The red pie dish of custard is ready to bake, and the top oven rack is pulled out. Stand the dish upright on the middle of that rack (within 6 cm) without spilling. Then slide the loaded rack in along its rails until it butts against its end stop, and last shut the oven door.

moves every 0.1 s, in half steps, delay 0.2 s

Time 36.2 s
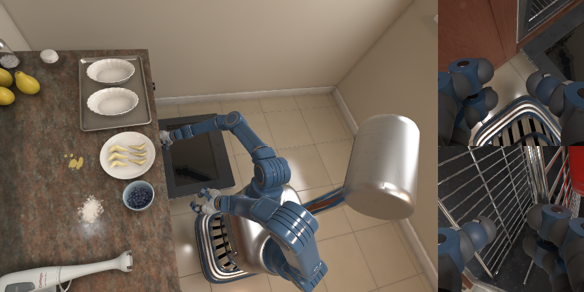C562 R454815407413547487451416524023t500476616i515522617m485522617e559739403 L520752309440577524537500593025t500525615i515477617m485477617e566639267

R486500495
R484500494i500504502
R482500493i500506503
R501502498i501508504
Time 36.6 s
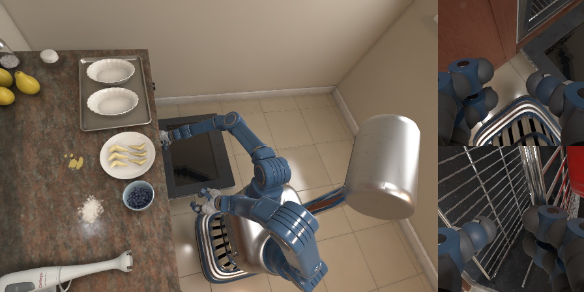C562 R453815407413547487451416524021t500476616i515517615m485522617e557739402 L520752309440577524537500593025t500525615i515477617m485477617e566639267

Ri501510505
Ri502510504
hold
Ri501510503
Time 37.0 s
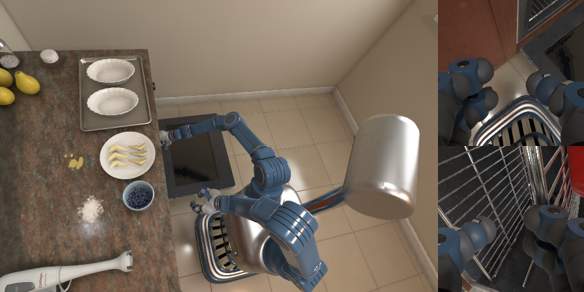C562 R454816407413547487451416524022t500476616i515520616m485522617e558739402 L520752309440577524537500593025t500525615i515477617m485477617e566639267

Ri501510504
R506498500t500495500i501517503m500506500
R523498504t500489500i501524502m500511500
R545498510t500484500i501530499m500516500
